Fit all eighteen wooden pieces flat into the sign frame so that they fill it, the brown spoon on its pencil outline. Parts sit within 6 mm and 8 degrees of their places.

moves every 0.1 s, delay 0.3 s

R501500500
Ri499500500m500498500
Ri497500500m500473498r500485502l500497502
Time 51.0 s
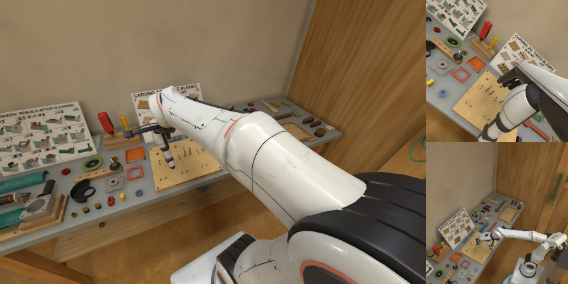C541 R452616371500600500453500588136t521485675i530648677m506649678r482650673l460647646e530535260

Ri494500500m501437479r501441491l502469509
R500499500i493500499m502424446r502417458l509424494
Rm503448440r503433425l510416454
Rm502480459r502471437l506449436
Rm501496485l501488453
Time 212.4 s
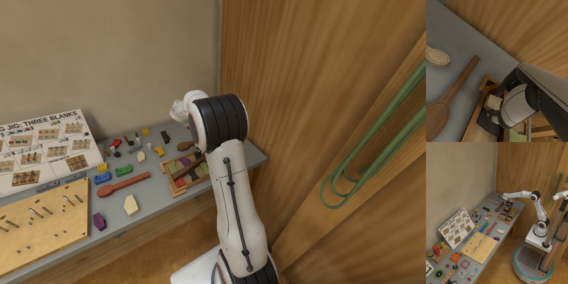C541 R489658419493600496591508541021t521538677i522596678m509564589r486561579l469560572e501546318

R498500500501498499500t501508498i501491498
R500499501500498500500t500503499i500497499
Rt500499500i500501500
Rt500499500i500502500
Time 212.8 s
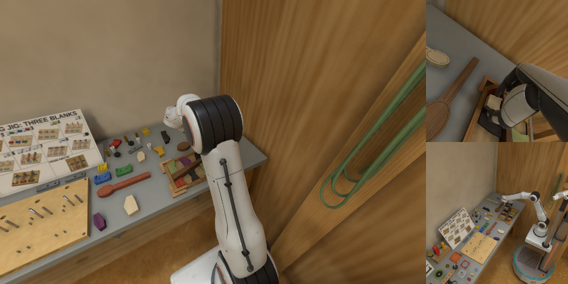C541 R488659418500600501591500542021t521538677i522596678m509564589r486561579l469560572e499546317

Rt500498500i500502500
Rt500498500i500502500
Rt500496500i500502500m500499503r500499502l500499502
Rt500497500i500501500m500499508l500500504
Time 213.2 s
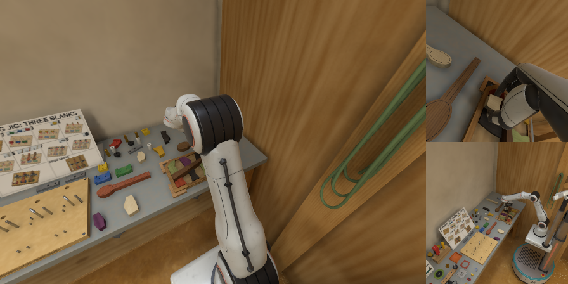C541 R488659419500600500590500543024t521536677i521599678m509564589r486561579l469560572e499546317

Rm500499508r500497508l500499505
Rm499500509r500498505l501497508
Rm499500508r500496506
Rm500500503r500498505l501499503
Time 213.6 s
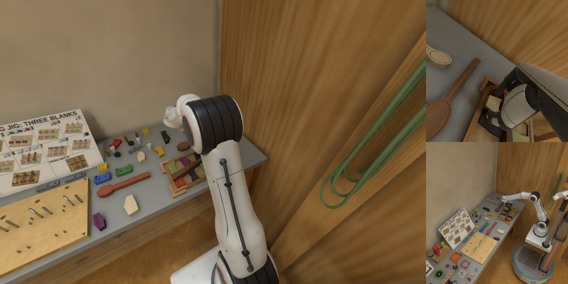C541 R488659419500600500590500543028t521532677i521600678m509563595r486560582l468559575e499546317

Rm500500503l501500502
Rm500500503r500500503l501500502
Rr500501502
R501499499m500500502r500501502l500499501
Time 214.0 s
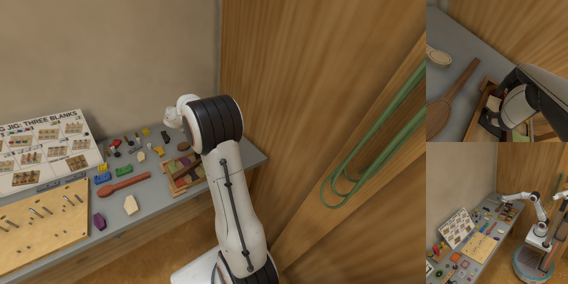C541 R488659419500600500590500543028t521532677i521601678m509562602r486556590l469556582e499546317

hold
hold
R501499499
hold
hold
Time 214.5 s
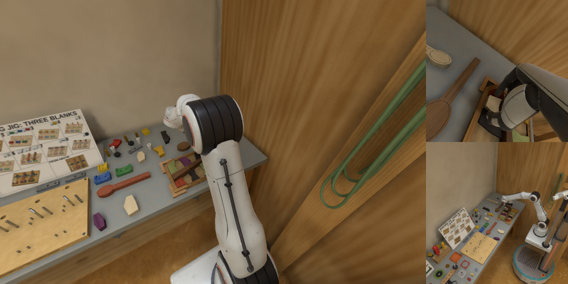C541 R488659419500600500590500543028t521532677i522601678m509562605r486557593l469555584e500546317

R501491499
R500483499
R495477494500502500500
R487478486500505500500t500497500i500503500
R472483472500510500500t500491500i500508500
R458491460499515500500t500486500i500513500
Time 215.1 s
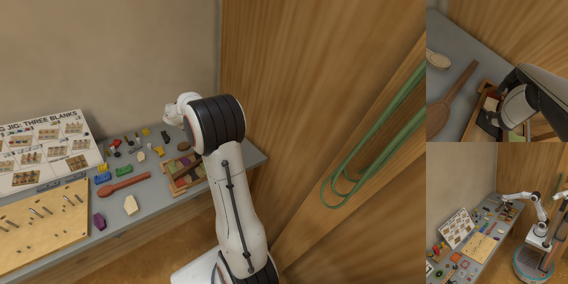C541 R487653418499600500591500542028t521532677i522601678m509562605r486557593l469555584e500544315

R451497453499518499500t501485500i500514500
R451500452499518499500
R451501452499518500500t500495500
R451500452498518501500
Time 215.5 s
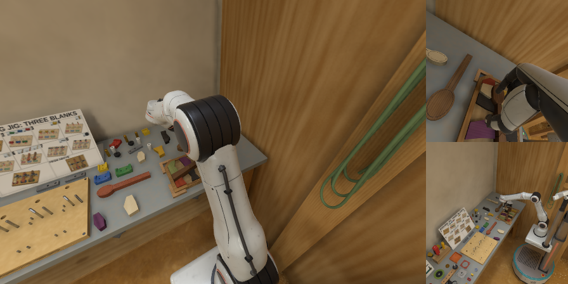C541 R472648403500600501597500523048t521519677i522614678m509562606r486557593l469555584e495544311

R452501452498518501500
R451501451498519501500
R451501452498518501500
R452501452498518501500
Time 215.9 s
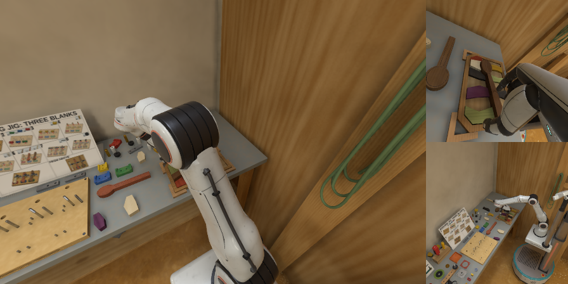C541 R450648383501600502600499496055t521513677i522618678m509562606r486557593l469555584e485548310

R452500452499518501500
R452500452499518501500
R452500452499518502500
R452500453499518502500
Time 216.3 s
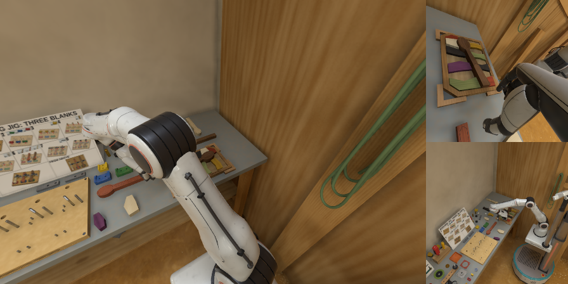C541 R429648362501600502595499469056t521513677i522618678m509562606r486557593l469555584e474553308

R452500452498518502500
R453501452498518502500
R453505453499518502500
R457509458499516502500
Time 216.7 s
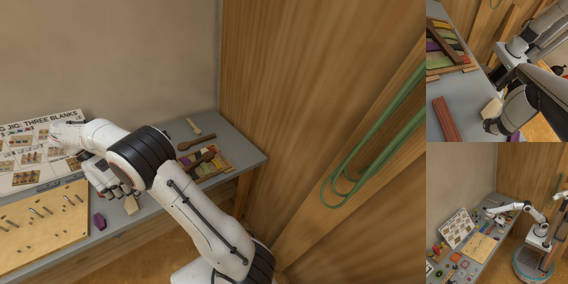C541 R408648342501600501583499444056t521513677i522618678m509562606r486557593l469555584e464560306

R470515470499511502500
R484516483499506502500
R495511493499503502500
hold
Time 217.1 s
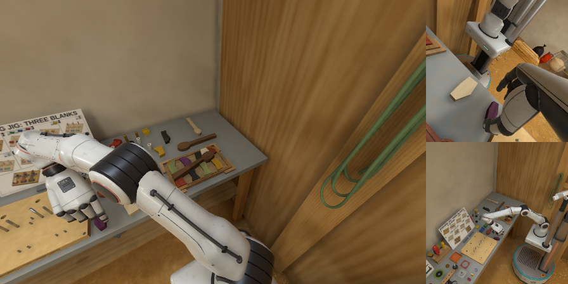C541 R390652325502600501568499427056t521513677i522618678m509562606r486557593l469555584e455569304

hold
R501499500
R500501500
R500507501500500502500
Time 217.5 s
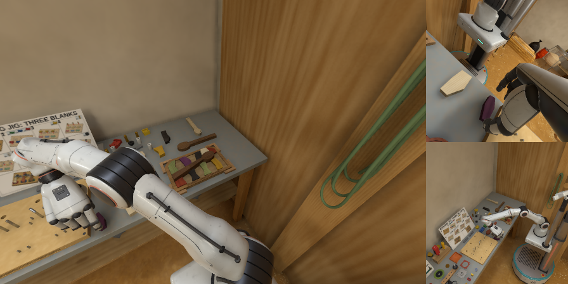C541 R388655324501600500566500425056t521513677i522619678m509562606r486557593l469555584e454569304

R500514501
R501516501
R501515500
R502510500
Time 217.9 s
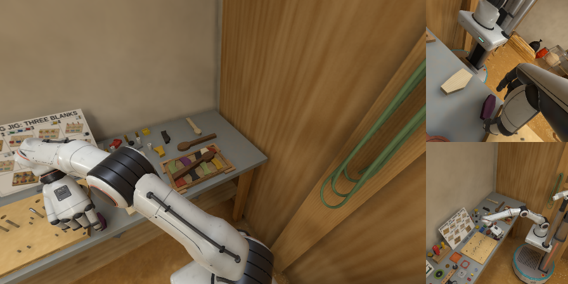C541 R388659324499600500566500425056t521513677i522619678m509562606r486557593l469555584e454570304

R502506500
R501503500
hold
R501499499
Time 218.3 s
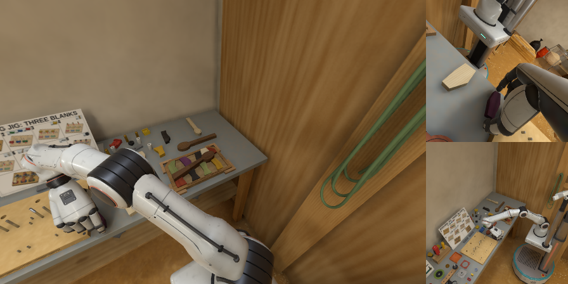C541 R388664324499600500566500425056t521513677i522619678m509562606r486557593l469555584e453571305

Rt500504500i500497500
Rt500507500i500495500
hold
Rt500505500i500495500
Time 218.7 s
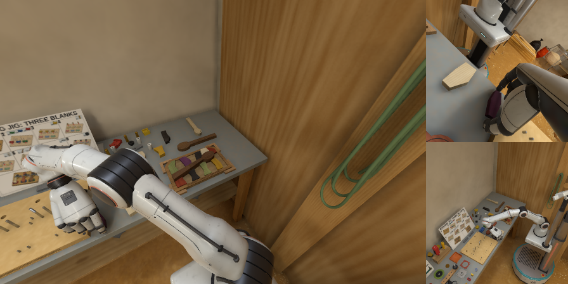C541 R388664324499600500566501425054t521514677i522618678m509562606r486557593l469555584e453571305

Rt500504500i500495500
Rt500501500i500498500
Rt500505500i500495500m500500498r500501498l501501499
Rt501510499i501491499m500499495r500500496l501501496
Rt501511499i501490499r500500496
Rt501513499i501488499m500500495r500500496l501501496
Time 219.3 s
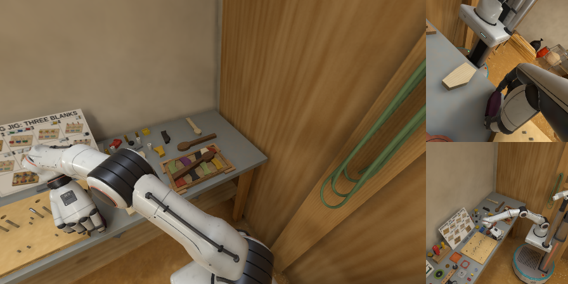C541 R388664324499600500566501425047t521520677i521613678m509562605r486557593l470555584e453571305

Rm500500495r499500496l501501497
Rm500500496r499500496l501501497
Ri501488499m500500496r500501496l500501497
R501497500m500500496r500501496l500501497
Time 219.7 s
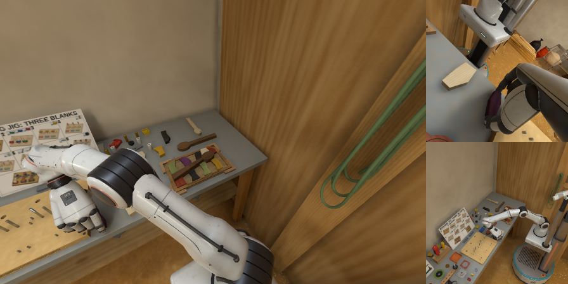C541 R388664324499600500566501425045t522521677i522612678m509562598r486557587l470557579e453571305

R501490500m500500496r500501496l500501497
R503483500m500501496l500501497
R509479504r499502498
R519480511
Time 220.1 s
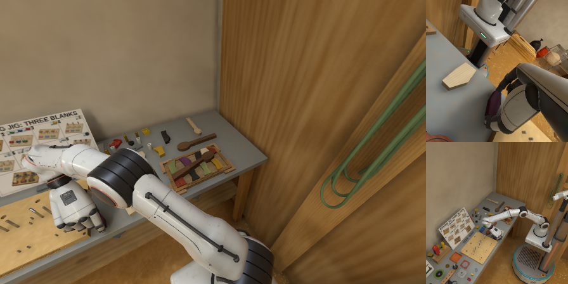C541 R388663324499600500566501425044t522521677i522612678m509562593r486558582l469558575e453571305

R535487522m500502498r500502499
R550494531499499500500
R557498535r500502499l500500499
R557499535
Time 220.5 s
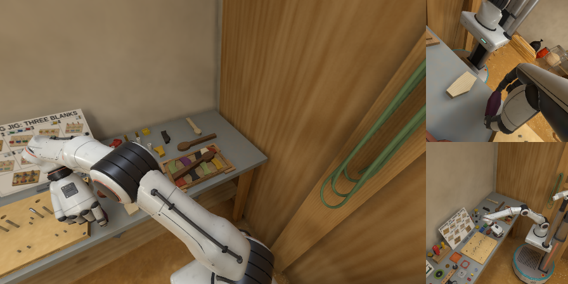C541 R396656329498600500566501425045t521521677i522612678m509563590r486560580l469559573e460564305

R558502536
R555507534
R544515526
R530521518501499498500
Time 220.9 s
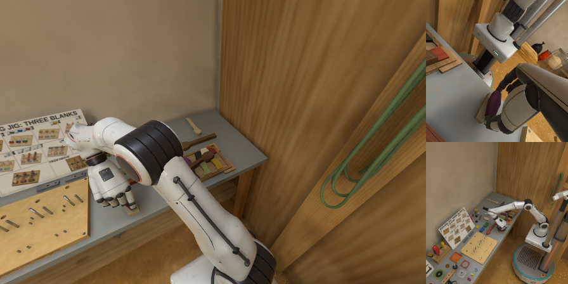C541 R419656344497600499567501426046t521521677i522612678m509564589r486561579l469559572e473554309

R516518509
R506509502t500509499i500491499
R502503499t500503500i500497500
Rt500499500i500501500
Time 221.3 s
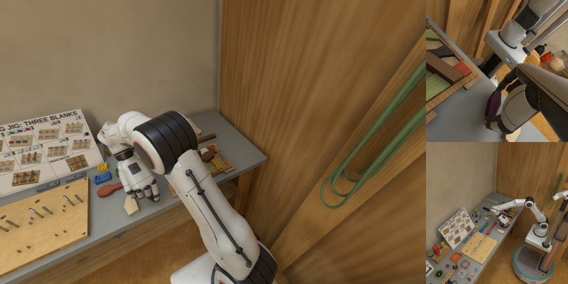C541 R433663352498600499567501426046t521521677i522612678m509564589r486561579l469559572e477553312

R501500500t500499500
Rt500498500i500502500
Rt500498500i500502500
Rt500495500i500505500m500499503r500499502l500499502
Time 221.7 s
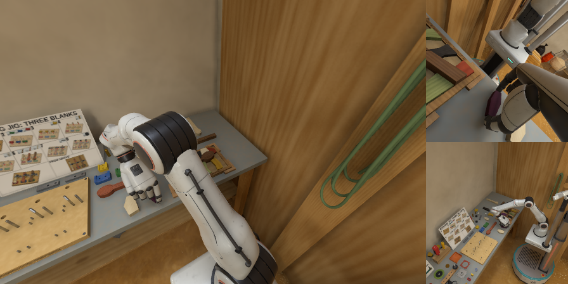C541 R433664353499600500568501426048t521519677i521614678m509564589r486561579l469559572e477553313

Rt500496500i500503500m500499508r500500505
Rm500499508r500499506l501497507
Rm500500509r500499504l501499505
Rm500499508r500495506l502497505
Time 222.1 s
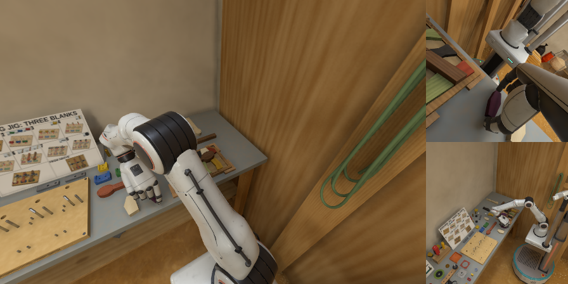C541 R433664353499600500568501426054t521515677i521618678m509563592r486561582l468558574e477554313

Rm500499507r500497507l501498504
Rr500499506l501499504
Rt500501500r500500503
Rr500500502l500501502
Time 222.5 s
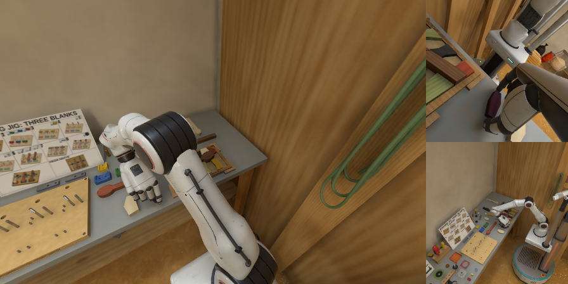C541 R433664353499600500568501426054t521514677i521618678m509562604r486556590l470555581e477554313

R501498500
R501493500
R501487499
R501482499500496500500
R501481500500490500500t500502500i500498500
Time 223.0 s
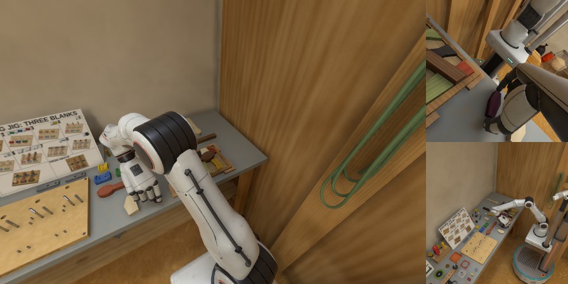C541 R433664353499600500568501426054t521515677i521618678m509562605r486557594l469555584e477553312

R501485499500482500500t500508500i500492500
R501492499500474499500t500511500i500488500
R501497499501470499500t500511500i500488500
R500499499501468499500t500510500i500489500
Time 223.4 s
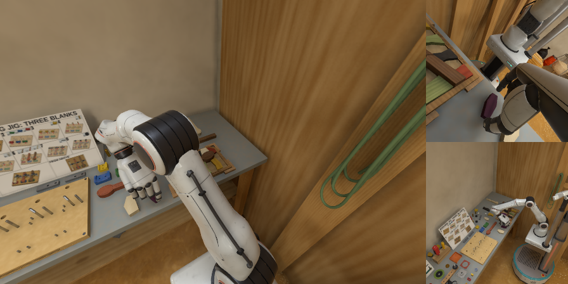C541 R433657353498600500575501434052t521516677i521617678m509562605r486557594l469555584e478551309

R501500498501467499500t500508500i500494500
R501500499501467499500t500503500i500496500
R501499499501468500500t500500499i500497499
R501499499500468500500t500504499i500493499m500500499r500500498l501500499
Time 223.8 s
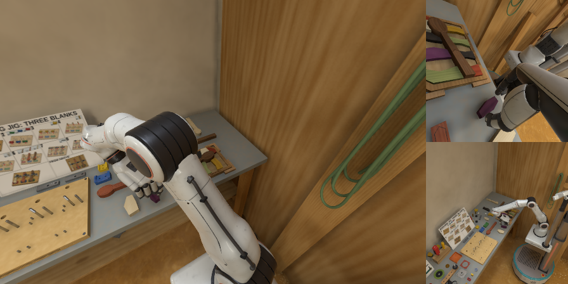C541 R433656353499600499596501473030t521530677i522602678m509562605r486557594l469555584e478548303

R501499498500468500500t500502500i500499500m500500501r499500500l501500501
R501499499501471500500
R502501499501478500500r500500501l500500501
R502503499501486500500
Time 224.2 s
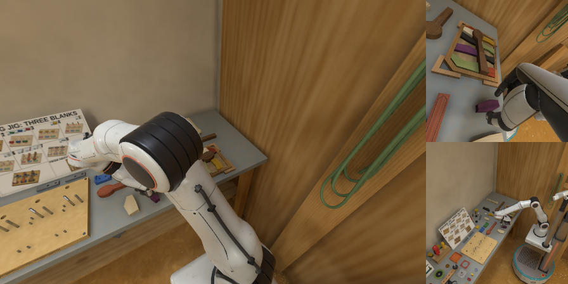C541 R433656352499600499597501522024t521534676i522596678m509562604r486557593l470555584e483543295

R501502500501494500500
hold
hold
hold
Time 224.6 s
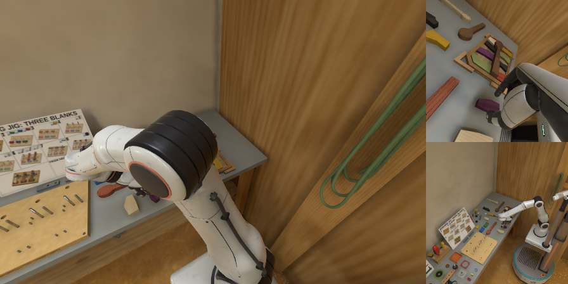C541 R433657352500600499587501549025t521534677i522598678m509562606r486557594l470555585e487541292

hold
hold
R502499500
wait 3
R501503500500499500500
R501507500
R501510500
R502512500
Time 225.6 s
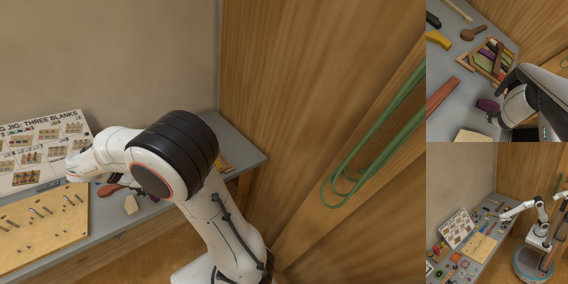C541 R433657352500600500587500550025t521534677i522598678m509562606r486557594l470555585e487541292

R502510500
R502507500
R501502500
hold
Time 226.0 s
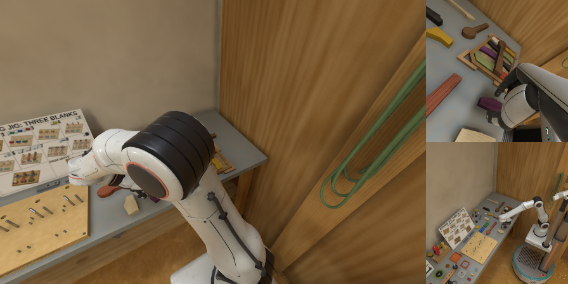C541 R433662352500600500586500550025t521534677i522598678m509562606r486557594l470555585e485542293

hold
Rt500506500i499495500
hold
Rt500506500i500494500
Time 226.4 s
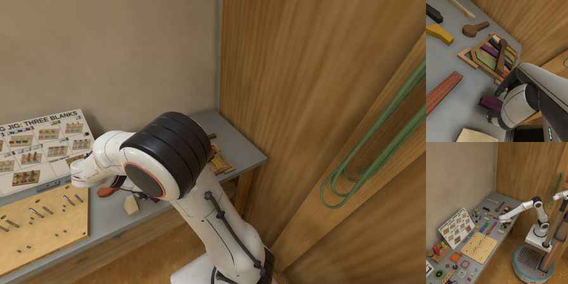C541 R433663352500600500586500550025t521534677i522598678m509562606r486557594l470555585e484542293

Rt500505500i501494500
Rt500500499i501494500
Rt500503499i500496499m500500499r500500499l500500499
Rt501508498i501493498m500500496r500500496l501501497
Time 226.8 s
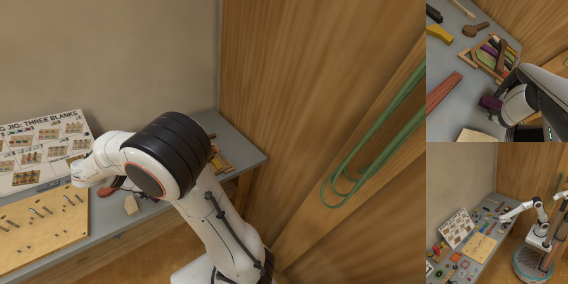C541 R433663352500600500586500550016t522540677i522593679m509562606r486557594l470555585e484542293

Rt501514497i501490497m500499495l501501496
Rt501513497m500500495r500500496l501501496
Rt501513497i501489497m500500495r500500496l501501496
Rm500500496r500500496
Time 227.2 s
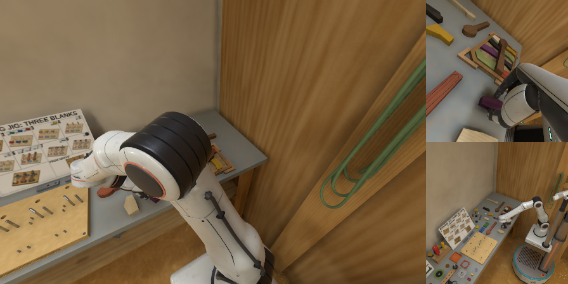C541 R433663352500600500586500550015t522540676i522591678m509562602r486557591l470556582e484542293

Rm500500496r500501496l500501497
Rm500500496r500501496l500501497
R502494500m500500496r500501496l500501497
R503485501m500500496r499501496l500501497
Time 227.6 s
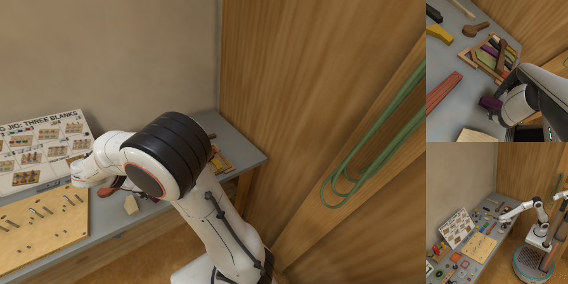C541 R433663352500600500586500550015t522541676i522591678m509562597r486557586l470557577e484542293

R514475508500502500500m500501496l500501497
R533468518500504500500r499502498
R548472527500505500500m500502498
R555481531500506500500
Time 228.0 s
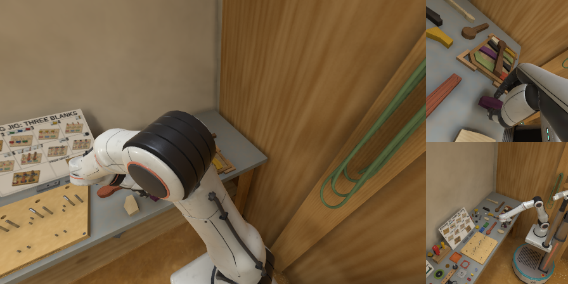C541 R435657354500600500587500549015t522541676i521591678m510562591r486558581l469559573e488540292

R557491533500507499500r500502499
R558496533501508499500
R559499534501508499500
R559500534501507498500
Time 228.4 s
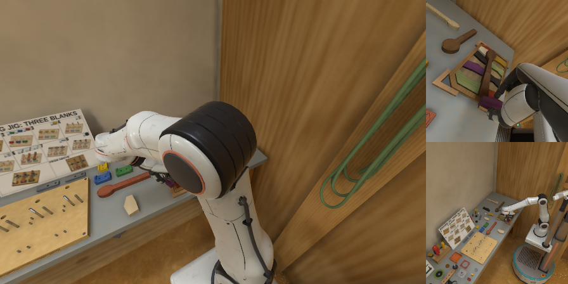C541 R457649366498600499591502542016t522541676i521591678m510564589r486560580l469559572e501536290

R559500533501507498500
R558500533501507498500
R550502528501506498500
R535506520501505498500
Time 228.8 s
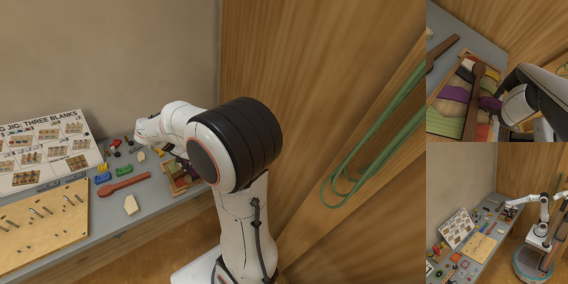C541 R482649381498600499595502532016t522541676i521591678m510564589r486561580l469559572e507535292

R520510512
R509514505
R503514501
R501511499
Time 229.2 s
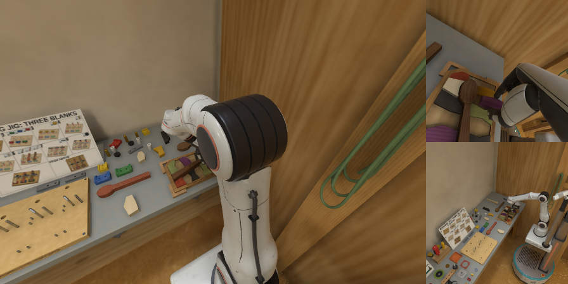C541 R498651390499600499597501525016t522541676i521591678m510564589r486561580l469559572e508536297

R500506499501501500500
hold
hold
hold
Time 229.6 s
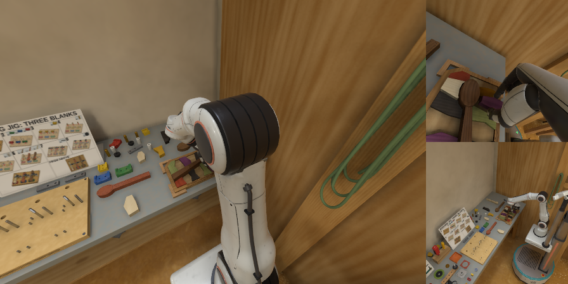C541 R499656390500600500597500524016t522541676i521591678m510564589r486561580l469559572e507537299

R500500502
R499501503500499500500
R498501504
R498501503
R499501502
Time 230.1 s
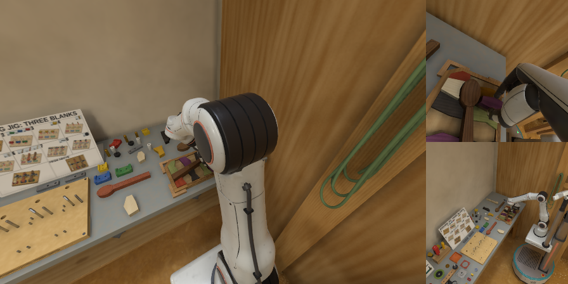C541 R498656391500600500597500525016t522541676i521591678m510564589r486561580l469559572e507537300

R500500501
R501501501
R501504500
R500505499
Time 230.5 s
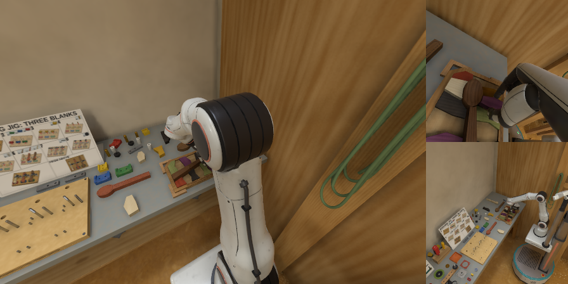C541 R498657392500600500597500525016t522541676i521591678m510564589r486561580l469559572e506538301

R500505499
hold
R501501499t500509498i501491498
Rt500503499i500497499
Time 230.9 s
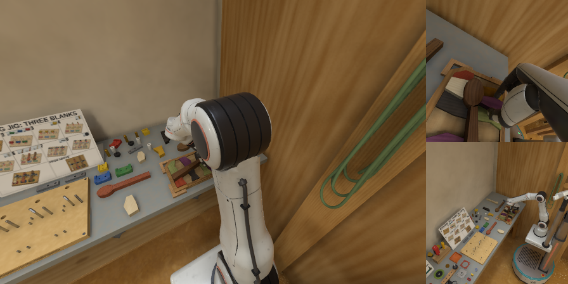C541 R497659392500600500597500525016t522541676i521591678m510564589r486561580l469559572e506538302

R501499499t500499500i500501500
Rt500499500i500501500
Rt500498500i500502500
Rt500498500i500502500
Rt500497500i500504500m500500501r500500501l500500501
Rt500499500i500503500m499501505r500500504l500499502
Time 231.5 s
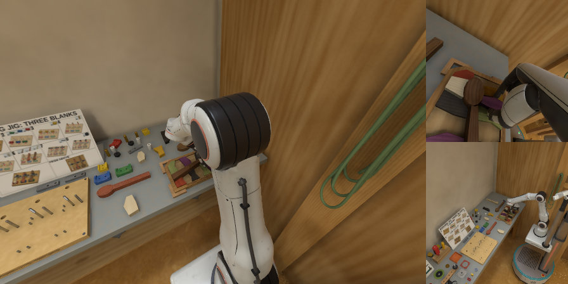C541 R498659392500600500597500525019t521539677i521593678m510564589r486561580l469559572e506538302

Rt500499500m499497511r500498505l501497507
Rm500496508r500497509l501498505
Ri500499500m500500504r500499506l502497505
Rm500500503r500501505l501498504
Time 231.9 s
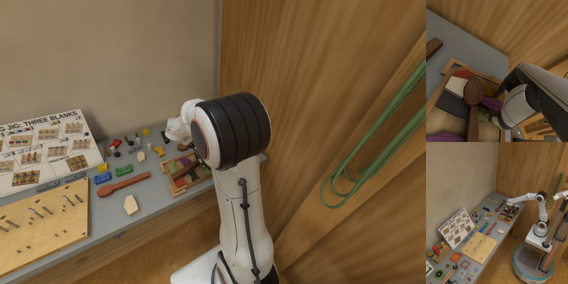C541 R498659392500600500597500525023t521537677i521597678m509564593r486561582l469558574e506538302

Rm500499505r500500503l501499504
Rm500499505
Rr500499502l500500502
R501498499m499501502r500499502l500501502
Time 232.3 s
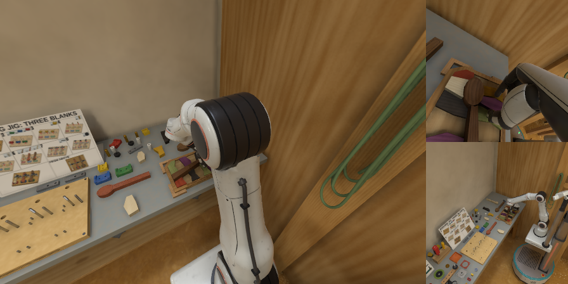C541 R498659392500600500597500525022t521536677i521597678m509561600r486559590l470555581e506538302

R501493499
R500487500
R497480502500499500500m500501501
R492477507501498500500t500498500i500501499
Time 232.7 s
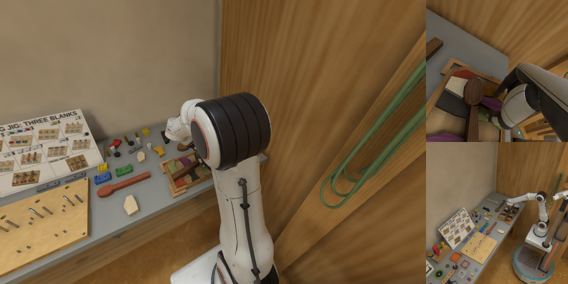C541 R498659392500600500597500525021t521536677i521597678m509561604r486558593l470555584e506538301

R477481520502497500500
R462489532503496501500
R454496538503494501500
R454499539504494501500
